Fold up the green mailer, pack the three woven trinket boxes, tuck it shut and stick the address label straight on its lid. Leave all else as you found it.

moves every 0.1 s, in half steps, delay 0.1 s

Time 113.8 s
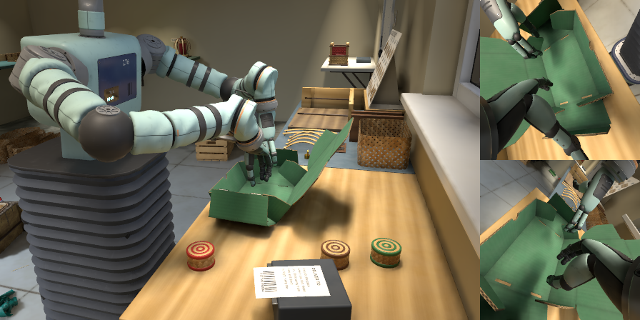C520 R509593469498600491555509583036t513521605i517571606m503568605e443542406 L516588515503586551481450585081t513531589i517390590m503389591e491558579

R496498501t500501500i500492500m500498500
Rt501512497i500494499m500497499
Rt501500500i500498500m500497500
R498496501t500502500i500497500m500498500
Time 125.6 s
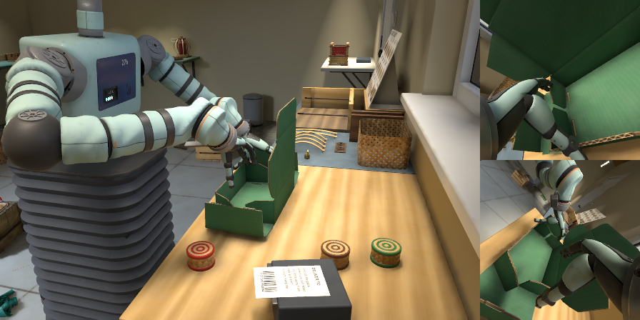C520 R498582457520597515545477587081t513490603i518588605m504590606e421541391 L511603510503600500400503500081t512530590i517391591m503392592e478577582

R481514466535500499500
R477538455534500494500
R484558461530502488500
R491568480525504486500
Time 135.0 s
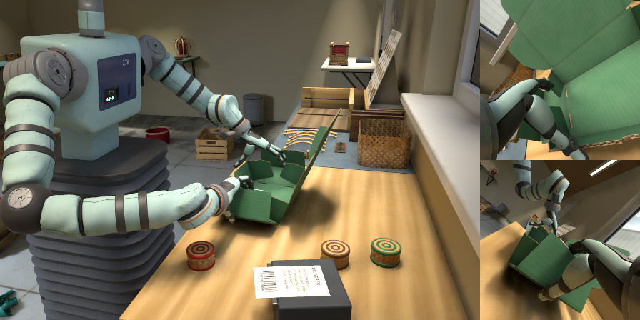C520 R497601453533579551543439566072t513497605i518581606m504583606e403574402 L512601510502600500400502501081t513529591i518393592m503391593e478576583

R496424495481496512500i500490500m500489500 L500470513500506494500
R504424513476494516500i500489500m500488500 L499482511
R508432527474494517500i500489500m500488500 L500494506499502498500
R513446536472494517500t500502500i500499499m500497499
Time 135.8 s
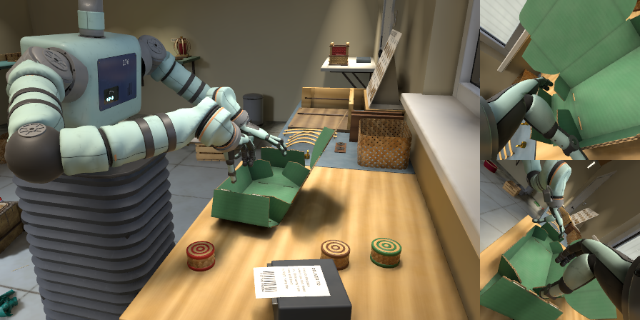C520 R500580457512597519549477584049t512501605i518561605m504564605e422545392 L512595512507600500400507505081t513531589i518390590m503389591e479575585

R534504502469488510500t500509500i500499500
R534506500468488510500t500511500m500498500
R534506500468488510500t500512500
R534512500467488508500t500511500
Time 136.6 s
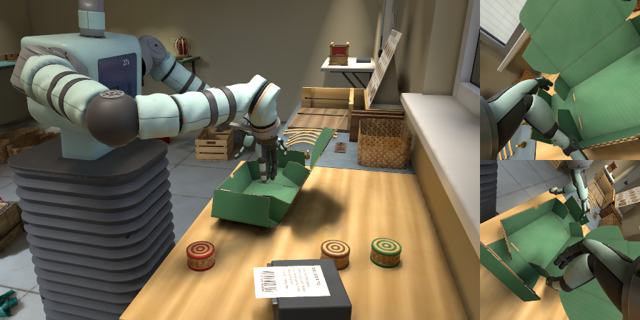C520 R514586456498597476534523591024t513520604i518555605m504557605e446537407 L512596512507600500400507505081t513531589i518390590m503389591e479575585

R497508499500500500500i500502500
Rt500499500
R499496503
hold
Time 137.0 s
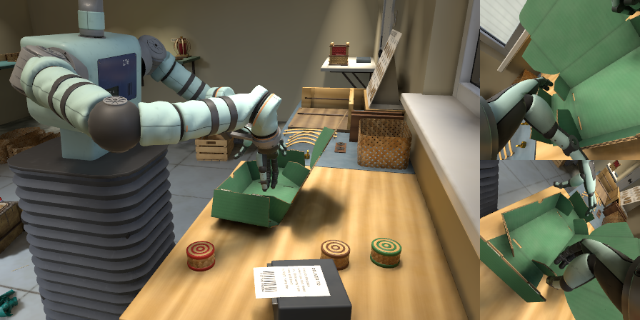C520 R514591456498597475534524591025t513521604i518558605m504559605e446539408 L512595512507600500400507505081t513531589i518390590m503389591e479575585

hold
R496494501 L497494503
hold
hold
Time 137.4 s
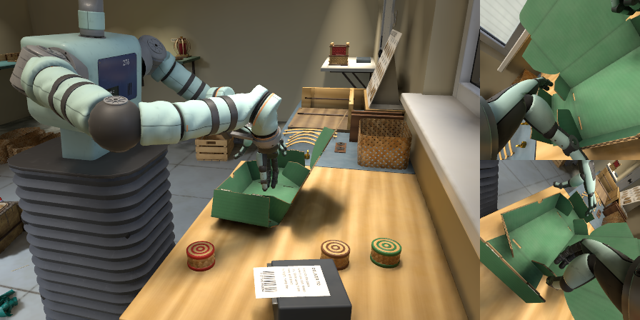C520 R514590456498597475534524591026t513520604i518558605m504559605e446539408 L512595512507600500400507505081t513531589i518390590m503389591e479575585

hold
R495516504498498494500t500501500
R494534506494494489500t501508498i500496499m500498499
R495536504495494491500t500502500i500499500m499500500
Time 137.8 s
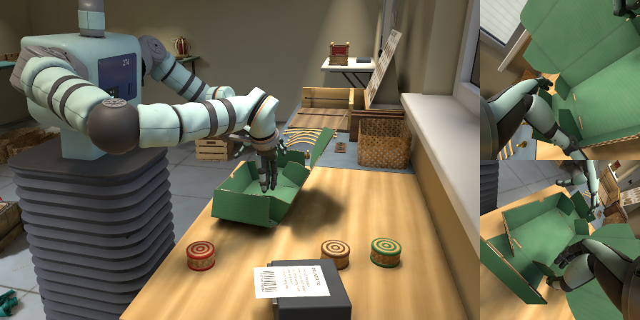C520 R513593456501597474533524591025t513521604i518558605m504559605e446540408 L512595513507600500400507505081t513531589i518390590m503389591e479575585

R495530504498496492500t500508498i500495499m500497499
R497528503t501513497i499491498m500495499
R499522503t500498501i500501501m500501501
R498512501t500502500i500499500m500499500
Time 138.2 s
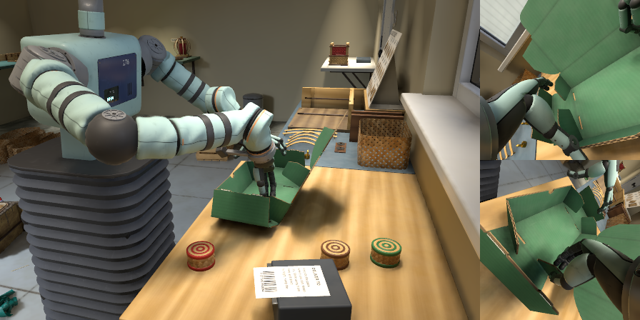C520 R513600457506596472532524592009t514531602i517551604m503555604e444545408 L512595513507600500400507505081t513531589i518390590m503389591e479575585

Rt499491502i500505501m500501501
hold
Ri500503501
Rt500501501i500499501m500498501
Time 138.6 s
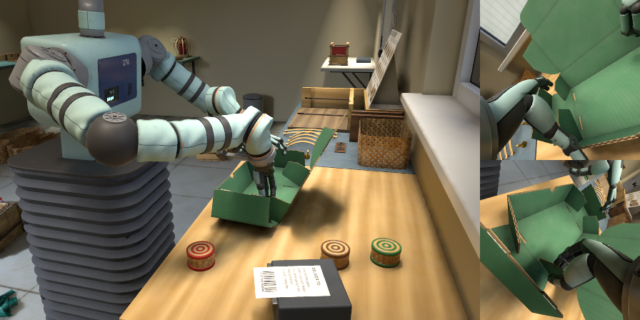C520 R513601457506596472532524592019t513524604i517555605m503556605e444546408 L512595513507600500400507505081t513531589i518390590m503389591e479575585

Rt500504500i500496500m500495500
Rt500505500i500495500m500495500
Rt500505500i500494500m500494500
Ri500495500m500495500
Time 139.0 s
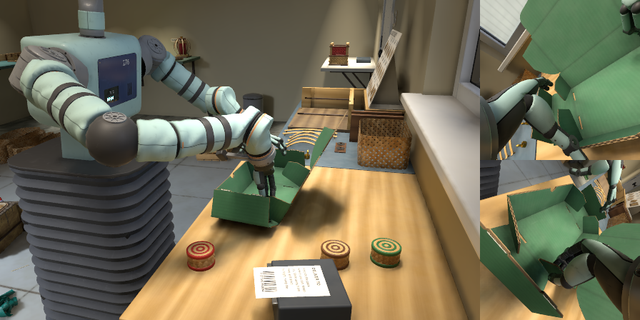C520 R513601457506596472532524592012t513527604i517552605m503552605e444546408 L512595513507600500400507505081t513531589i518390590m503389591e479575585

Rt500504500i500494500m500495500
Rt500504500i500494500m500494500
Rt500504500i500494500m500494500
Rt500501500m500499500
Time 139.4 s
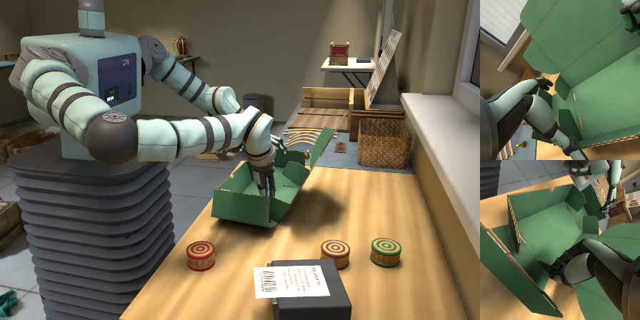C520 R513601457506596472532524592003t513531605i518546606m503546606e444546408 L512595513507600500400507505081t513531589i518390590m503389591e479575585

Rt501511495i500493496m500497497
Rt503522490i499487493m501493495
Rt504529485i498483490m501490494
Rt503526487
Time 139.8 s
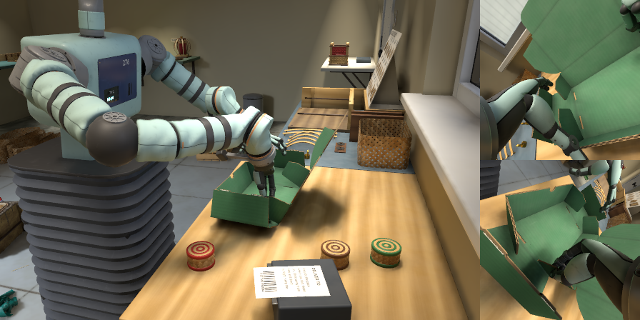C520 R513601457506596472532524592000t513533604i519543605m504545605e444546408 L512595513507600500400507505081t513531589i518390590m503389591e479575585

Rt503526487
R496498501499500498500e503494501
R492502507495502491500t503526486
R485506511490506482500
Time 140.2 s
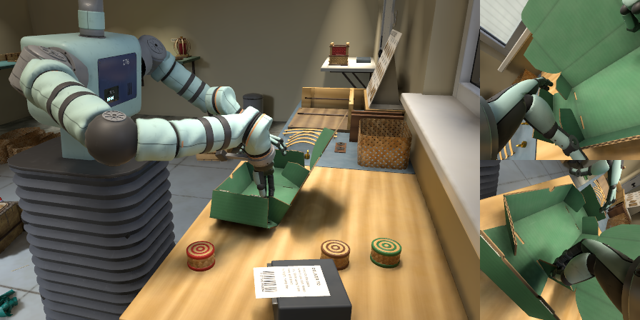C520 R513602457508596472533524591000t513533604i519543605m505544604e444545408 L512595513507600500400507505081t513531589i518390590m503389591e479575585

R481508514488508476500
R481510514490506476500
R483512512490502476500
R482514510488498476500
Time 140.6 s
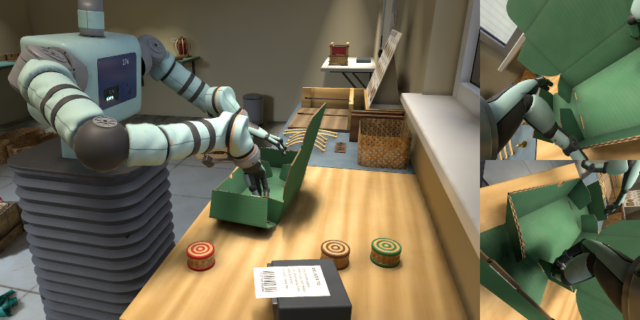C520 R510604459523591464542524588000t514533604i519544605m505544604e440547405 L512595513507600500400507505081t513531589i518390590m503389591e479574585

R484514509490498480500
R488514508491498484500m499493497
R493508504495500491500
R496504501
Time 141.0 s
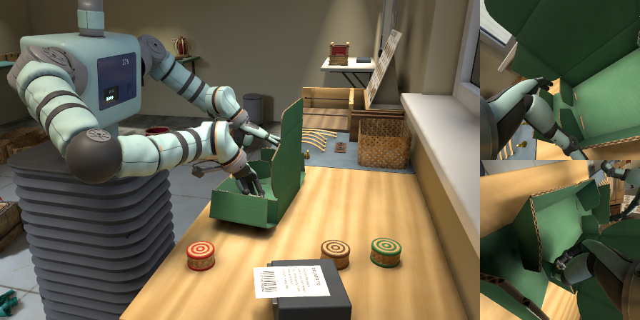C520 R508606461536584459544524587000t514533604i519544605m503543604e436552404 L512595513507600500400507505081t513531589i518390590m503389591e479574585

hold
hold
hold
L499516498499500490500
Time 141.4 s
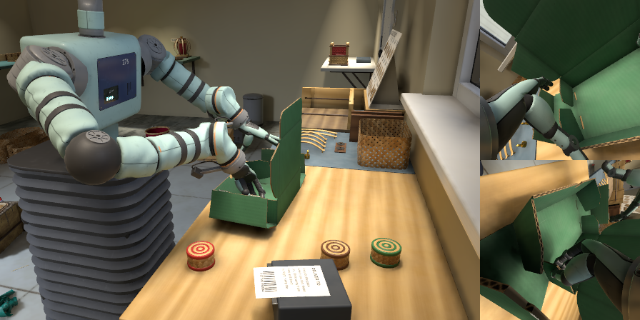C520 R508606461536584459545523586000t513533604i518544605m502543604e436553404 L512595513507600500400507505081t513531589i518390590m503389591e479574585

L503534497499500484500
L515530493500500494500
L522520491501500508500
L517518493501500516500
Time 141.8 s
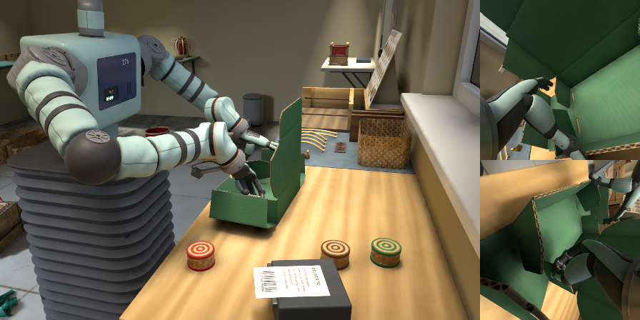C520 R508606461536583459545524586000t513533604i518544605m502543604e436553404 L514601511512599500401512505081t512531589i518390590m503389591e479575586

L508522498502500518500
L503516501499500511500
Lt502500501
L501510502
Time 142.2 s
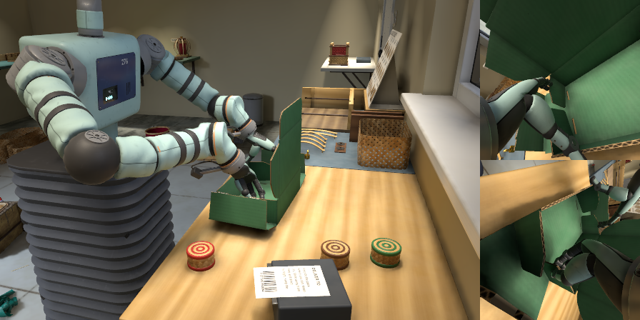C520 R508606461536583459545523586000t513533603i518544605m502543604e436553404 L515603510500600500400500505081t512532588i518389589m503389590e480573585

hold
Rt502520491i498486493m501495497 L501510502501498497500t502497503i500503503m500503503
Rt501507498i499495498m501498499 L503510501t501495504i500504503m500502502
Rt500499500i500501500m500501500 L505508503t501490507i499507505m500504502
Rt500499500i501501500m500501500 L505510503t501486509i499510506m500506502
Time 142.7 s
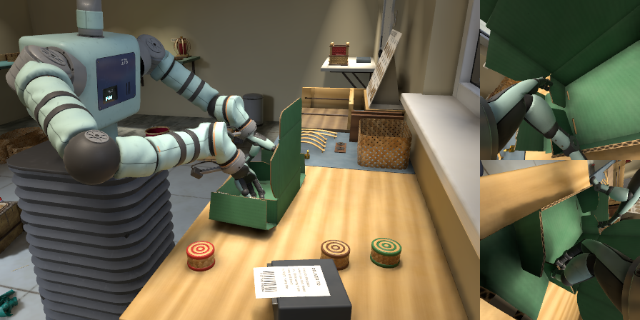C520 R508607461536583459545524586000t513533604i517544605m503543604e436553404 L516603510501600500400501505081t512531589i518390590m503390592e480573584

Rt500499500i501502500m499502500
Rt501499500i501503500m499503500 Lt501487509
Rt501495500i500507500m499508500 Lt501492506i500505503m501500500
R501498502t500489500i500511500m500512500 Lt501497503i500502501m501498499
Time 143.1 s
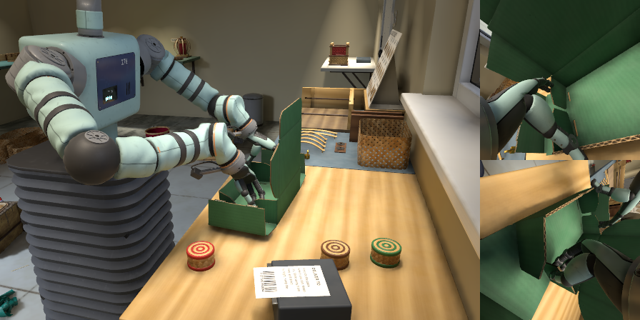C520 R507607461536584458544524586003t513530604i519546605m502545604e436553404 L516602510501600500400501505081t512529591i518393591m503394593e480573584

Rt500491500m501510500
Rt500495500i499506500m502506501
R503500501t500499500
hold
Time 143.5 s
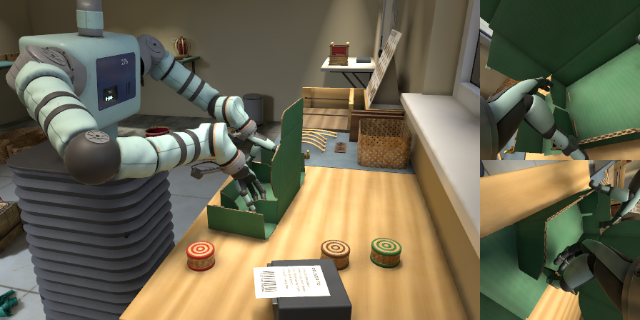C520 R507607461536584458544524586023t513521604i518557605m503557605e436553404 L516603510503600500400503505081t512528592i518391590m503392592e480573585

hold
hold
R497460499
R492426496501502502500
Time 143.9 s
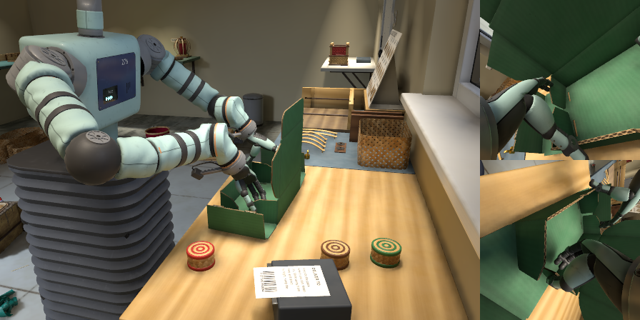C520 R507606461536584458544524586024t513521604i518557605m504558605e436553405 L516603510503600500400503505081t512529591i518391590m503392592e480573585

R484434497505508509500
R475456500512512517500
R471474501518516524500
R471484501519518526500
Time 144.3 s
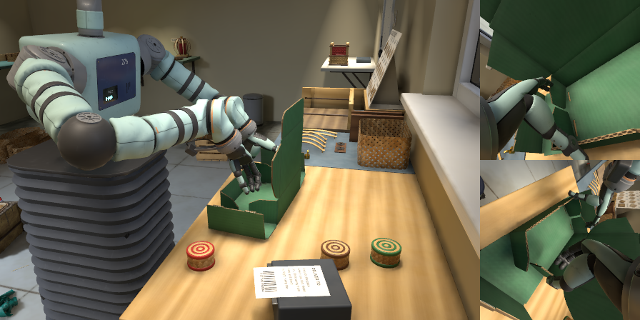C520 R503594460525589462548523585024t513521604i518557605m504558605e436544401 L516603510503600500400503505081t512529591i518391590m503392592e480573585

R471490501519518526500
R471494501519518526500
R473500502519518526500
R477510501515516522500
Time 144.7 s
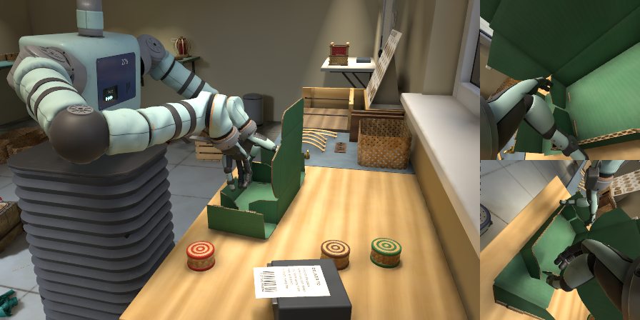C520 R495593461503596473555521581024t513521604i518557605m504558605e435541399 L516603510503600500400503505081t512529591i518391590m503392592e480573585

R487530500509510514500
R498548501
R508548506500496500500
R514540512500492500500
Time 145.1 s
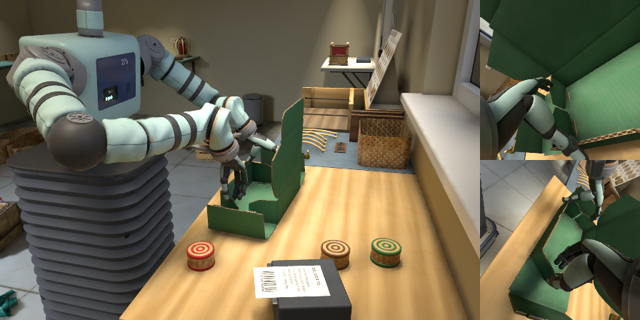C520 R493601461493598479558521579024t513521604i518557605m504558605e434544399 L516603510503600500400503505081t512529591i518391590m503392592e480573585

R522522522499486498500
R527506531499478498500
R524500536500476500500
R518498536500478500500
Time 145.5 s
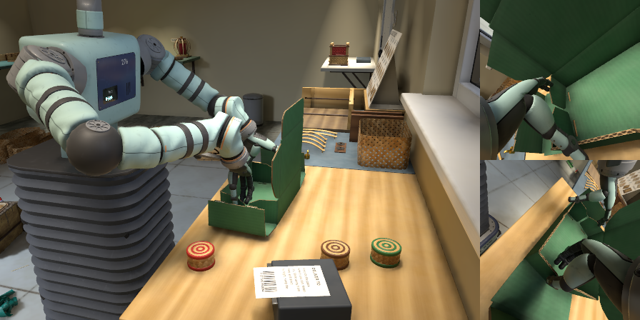C520 R498605466496598478548521585024t513521604i518557605m504558605e438548404 L516603510503600500400503505081t512529591i518391590m503392592e480573585

R510496524
R502498508500496500500
hold
R500498500
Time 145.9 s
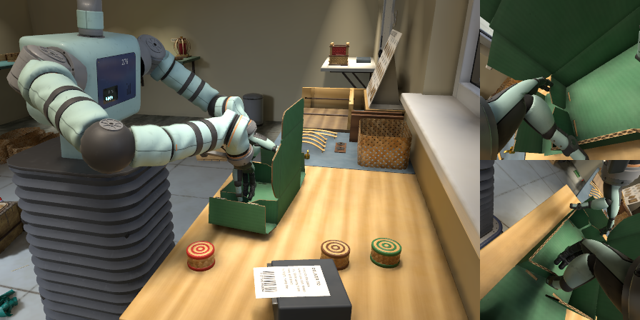C520 R500605470498598478540521589024t513521604i518557605m504558605e442549408 L516603510503600500400503505081t513529591i518391590m503392592e480573585

Rt499501500
hold
R498494501t499498500i500503500m500503500
R497476497t500491500i500509500m500509500
R496456493t500484500i500514500m500514500
R494434489504502499500t501480500i500517500m500516500
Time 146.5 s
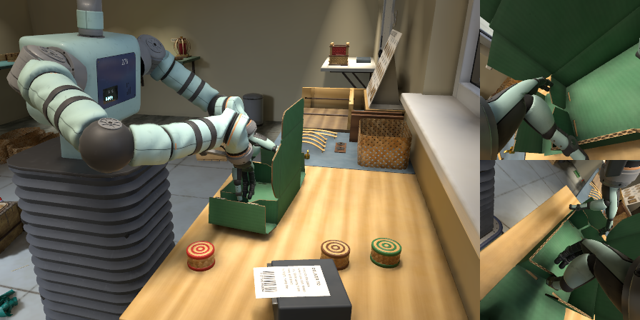C520 R499603469498598478541521589030t512518604i518561605m504561605e442548407 L516603510503600500400503505081t513529591i518391590m503392592e480573585

R493422485508506498500t501482500i500518500m500518500
R495432478517508495500t500483499i500517500m500518500
R498450475526508490500i500512499m500514500
R498464475532508488500
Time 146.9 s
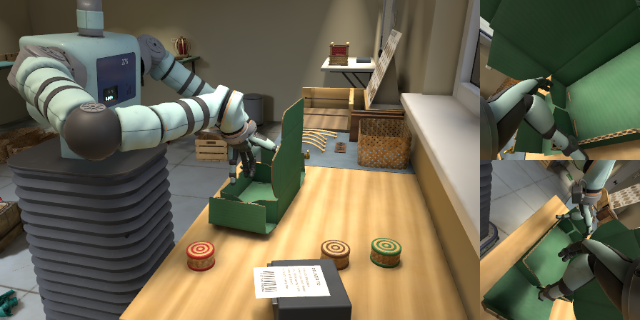C520 R498588466500599485544513589074t513495605i518583605m503582606e438540401 L516603510503600500400503505081t513529591i518391590m503392592e480573585

R500472475534506487500
R500478475534506487500
R498484473532506488500
R497494470532506488500
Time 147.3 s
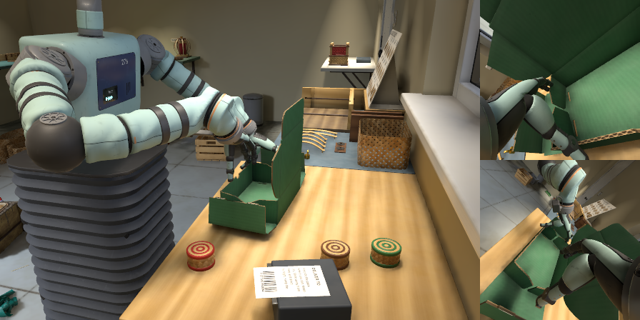C520 R498582461509599510549487586081t512490603i518589604m503590606e426543394 L516603510503600500400503505081t513529591i518391590m503392592e480573585

R493504464531504486500
R486526456531502484500
R482548451528502483500
R485562465524504484500
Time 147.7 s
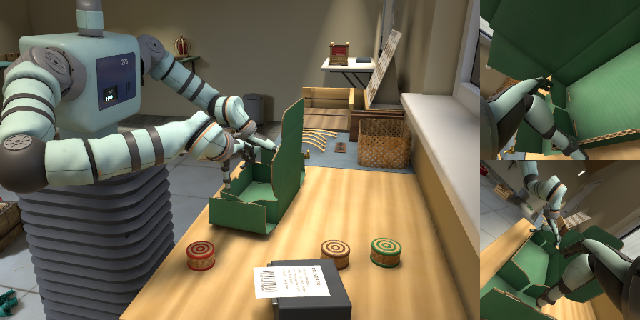C520 R497583453520592532549462579081t512490603i518589604m503590606e412552392 L516603510503600500400503505081t513529591i518391590m503392592e480573585

R493568483521504487500
R499566496519504488500
R501558504515504489500
R502536506
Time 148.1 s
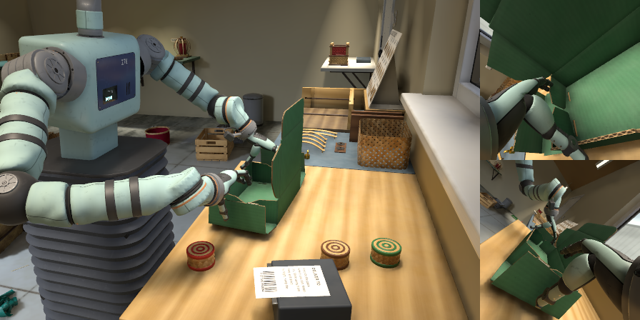C520 R495597448531582547545443569081t512490603i518589604m503590606e402569398 L516603510503600500400503505081t512529591i518391590m503392592e480573585

R501512504502502499500
hold
hold
R501514508508500493500
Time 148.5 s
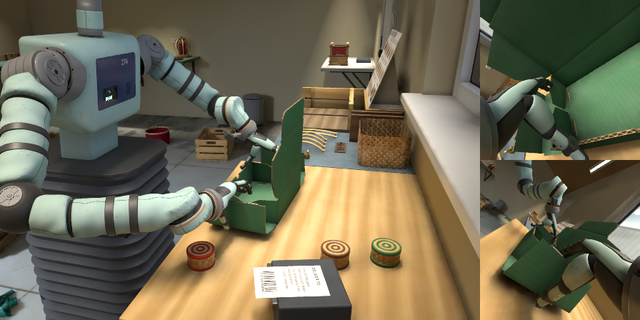C520 R495602449534580550545439566081t512490603i518589604m503590606e401574401 L516603510503600500400503505081t512529591i518391590m503392592e480573585

R505526515515500489500
R509512520
R509492522500498500500
R507480521494496502500
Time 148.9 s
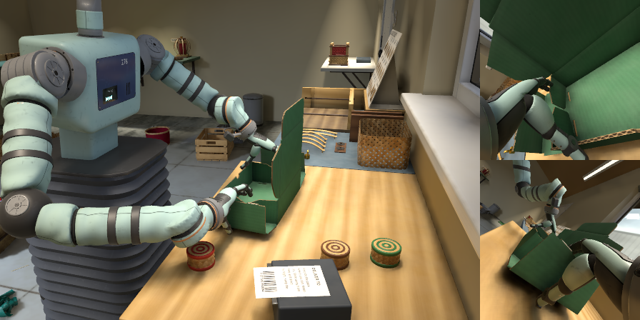C520 R496605452538574556542433561081t512490603i518589604m503590606e401579406 L516603510503600500400503505081t512529591i518391590m503392592e480573585

R507472523495492504500
R509468529497488503500t501502501
R511466534498486501500
R513466540502484499500t502504502
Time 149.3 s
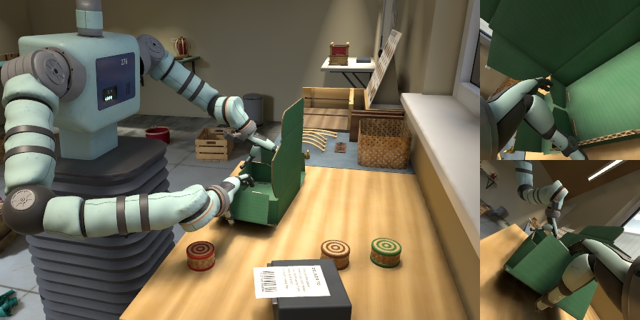C520 R498600456533577555539436566081t511486602i518589604m503590606e406576404 L516603510502600500400502505081t511529591i518390590m503392592e480573585

R513470542506484498500t502505502
R514478546506488498500t502505502
R514486546e531500511
R509490529t501504502 Le504496501
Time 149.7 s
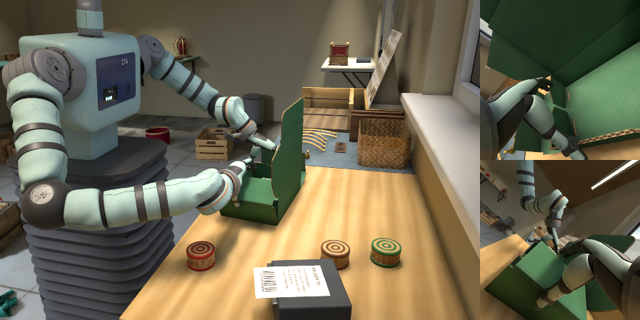C520 R500594465527575560531434568081t513488603i518589604m503590606e413575406 L516603510503600500400503505081t511529592i518391590m503392592e480573585

R504496511
hold
hold
R498498501t501506502i500497501m500497500
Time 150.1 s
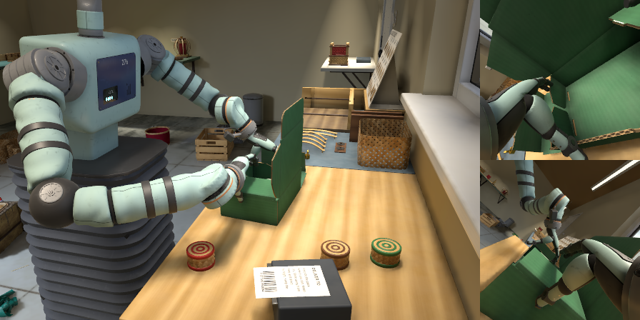C520 R502593469527575560531434568081t513490603i518589604m503590606e415575407 L516603510503600500400503505081t512529592i518391590m503392592e481573585

R497500499t500505502i500492501m500491500
R499500496i500489501m500488500
R499502496t501500500i500488500m500489500
R499502498t500499500i500490500m500489500
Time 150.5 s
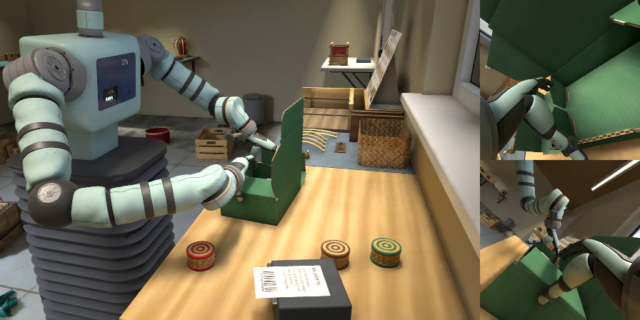C520 R501594468527575560531434568075t513492604i518579606m503580606e415575407 L516603510503600500400503505081t512529592i518391590m503392592e481573585

R497502499i500489500m500489500
R497502499t500504501i500501500m500499500
R499502498t500511503i500500499
R499502498i500501500
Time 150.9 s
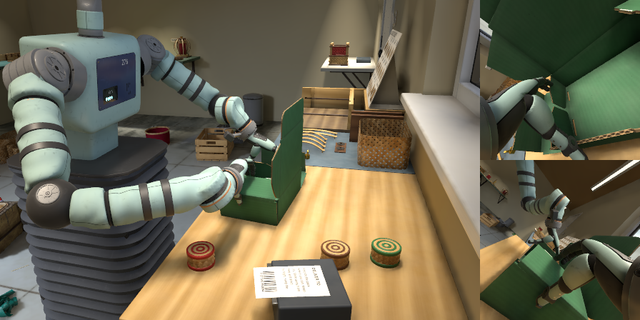C520 R501594467527575560531434568068t512491604i518571606m503572606e414575406 L516603510503600500400503505081t512529592i518391590m503392592e481573585

R497502499t500511502i500497500m500499500
R497502499m500498499
R499502498500498500500i500498500
R499500498
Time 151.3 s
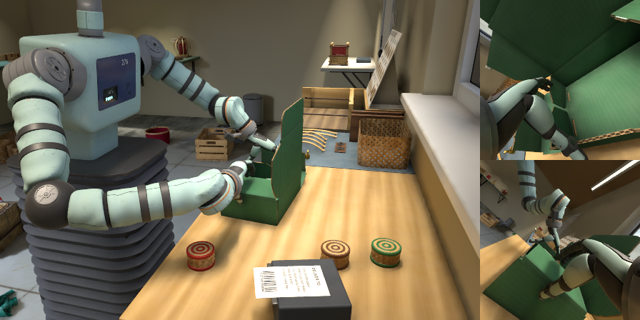C520 R500595466527575560531434568058t512500606i518569606m503572605e414575406 L516603510503600500400503505081t512529592i518391590m503392592e481573585

R499500498t501504500i500498500m500499500
R497502499
R497502499498500501500m500499500
R501502502487500506500t500504500i500499500m500498500
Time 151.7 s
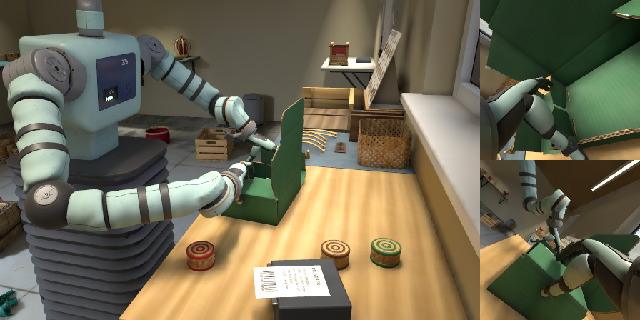C520 R500596465527575561530434568054t513503606i518568606m504571605e413576407 L516603510503600500400503505081t512529592i518391590m503392592e481573585

R502504506476500510500i500499500
R502506506470500512500i500498500
R502506506473500513500t500503500m500498500
R501504504484500509500i500498500
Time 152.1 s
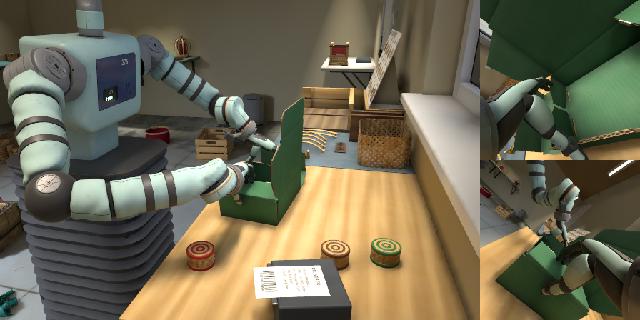C520 R500598465521586546535449579050t512505606i518567606m504570605e416570403 L516603510503600500400503505081t512529592i518391590m503392592e481573585

hold
R501498502498500501500t500502499i500498499m500498500
hold
Rt500503500i500498500m500498500
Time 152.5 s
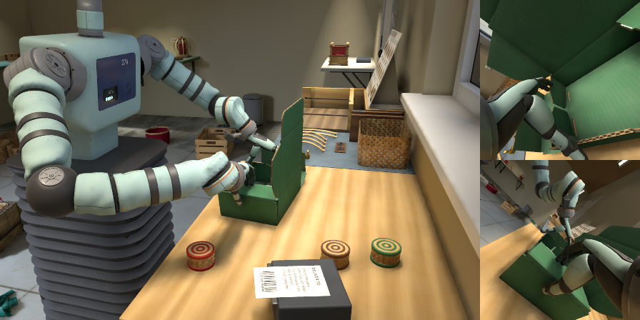C520 R500598465519589542536454581048t512506605i518565605m504568605e419567402 L516603510503600500400503505081t512529592i518391590m503392592e481573585

Rt500505500i500496500m500497500
hold
Rt500505500
Rt501506500i500497500m500498500
